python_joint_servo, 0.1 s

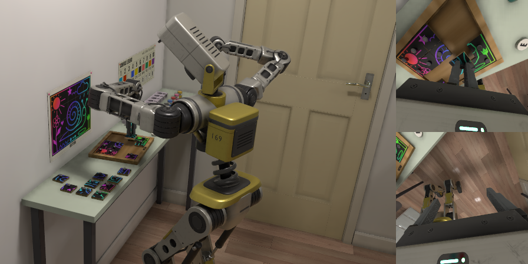R joints -3 107 34 131 -57 100 -131, 269 -300 257, 0 0 -100, 0 -100 0, 110. L joints 92 11 -99 82 -86 82 -130, 462 0 68, 0 0 -100, -33 -94 0, 11. Torso joints 354. Base. Camera -942 1292 904, 57 -72 -39, -76 -65 9
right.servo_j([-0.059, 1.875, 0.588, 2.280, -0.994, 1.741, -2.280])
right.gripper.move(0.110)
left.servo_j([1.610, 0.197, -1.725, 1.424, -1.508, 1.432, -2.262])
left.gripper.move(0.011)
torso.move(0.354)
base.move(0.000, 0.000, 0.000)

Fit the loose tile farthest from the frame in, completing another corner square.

left.servo_j([1.582, 0.168, -1.741, 1.377, -1.530, 1.410, -2.323])
left.gripper.move(0.000)
